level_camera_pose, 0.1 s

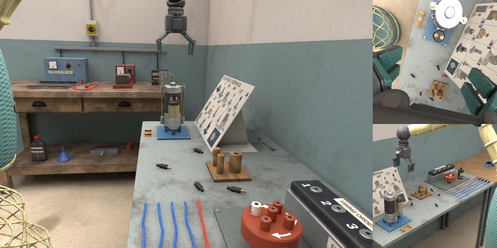R -44 24 1065, 0 100 0, 98 0 20, 112. Base. Camera 392, 1 29 96, 100 -3 0
R489506516500600500598500520112 B500500500

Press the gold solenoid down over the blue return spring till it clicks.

done
